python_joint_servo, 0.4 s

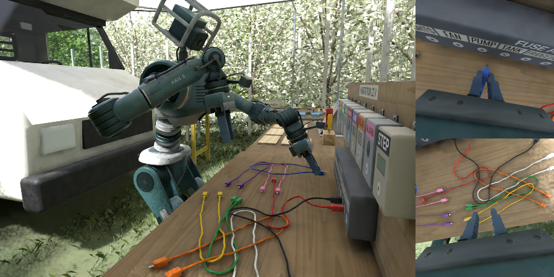R joints -6 74 29 132 85 -107 35, 327 -384 230, 21 0 -98, -1 -100 0, 28. L joints 64 -9 -73 62 30 -81 64, 566 -110 75, 50 -2 -87, -5 -100 0, 14. Torso joints 395. Base. Camera 530 -1119 368, -33 93 -18, 94 33 -2
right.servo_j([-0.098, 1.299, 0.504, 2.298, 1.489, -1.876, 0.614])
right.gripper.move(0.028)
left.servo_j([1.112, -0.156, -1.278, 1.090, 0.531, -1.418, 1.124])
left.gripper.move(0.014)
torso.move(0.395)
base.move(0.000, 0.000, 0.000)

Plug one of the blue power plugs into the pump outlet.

right.servo_j([-0.099, 1.297, 0.505, 2.298, 1.489, -1.876, 0.613])
left.servo_j([1.109, -0.183, -1.277, 1.004, 0.523, -1.378, 1.119])
left.gripper.move(0.000)
